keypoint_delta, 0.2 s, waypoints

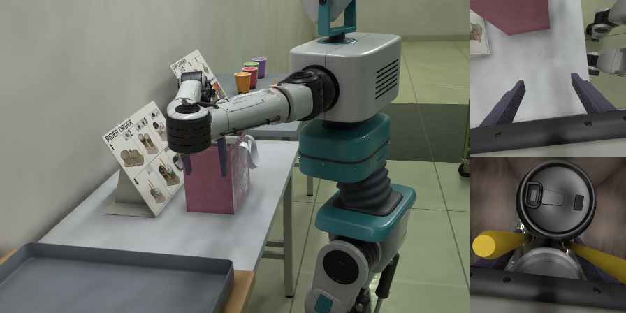R -88 730 1642, -7 95 -30, -97 0 23, 99. L -104 557 1357, 5 98 21, 97 0 -24, 90. Base. Camera 775, -2 36 93, 100 5 0

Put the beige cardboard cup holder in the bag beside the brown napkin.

R501500500505500499493500502 L500500500 B500500500
